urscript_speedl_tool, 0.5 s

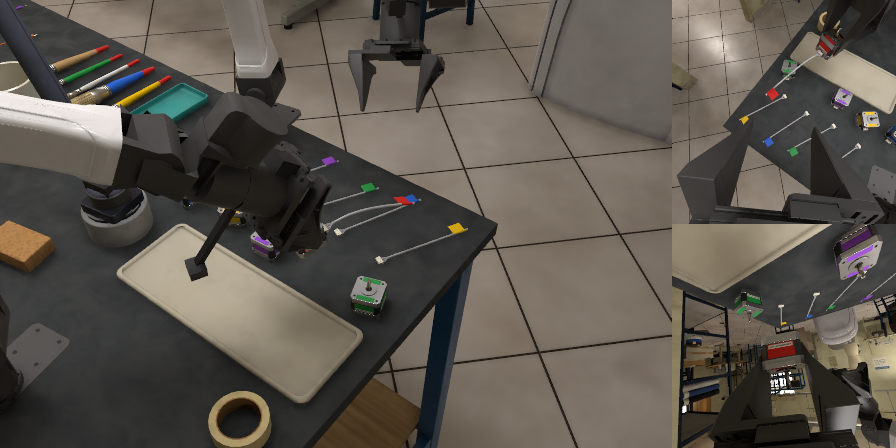R -51 594 583, 64 64 43, -55 -1 84, 42. L 66 522 765, -6 76 -65, -97 12 23, 75. Camera 1581, -1 70 71, 100 2 0

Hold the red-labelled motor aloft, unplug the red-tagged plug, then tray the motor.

speedl(in_tool([0.014, -0.041, -0.112, -0.20, -0.26, -0.18]), a=5) # right
rq_move(147) # right
speedl(in_tool([0.195, 0.052, 0.123, -0.54, 0.13, 0.39]), a=5) # left
rq_move(0) # left
